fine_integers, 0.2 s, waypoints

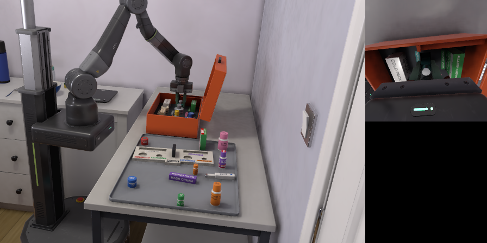R 462 292 893, 0 0 -100, 100 9 0, 25. Camera 800 -1412 1511, -17 91 -38, 98 21 6
46220,29248,89261,21169,23131,11,2459

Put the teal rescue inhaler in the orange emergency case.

46250,29201,89215,21073,23214,29,3459
